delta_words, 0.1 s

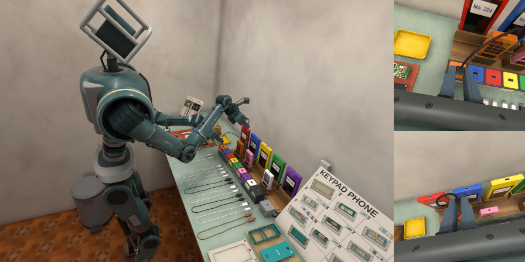R 274 531 977, 66 71 22, 32 0 -95, 9. L 157 672 1047, 67 71 22, 32 0 -95, 15. Base. Camera 1584, 1 51 86, 100 -3 0

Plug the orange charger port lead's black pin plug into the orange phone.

R right 0 close 8 L right 4 down 14 away 3 tipnear 1 ccw 1 close 15
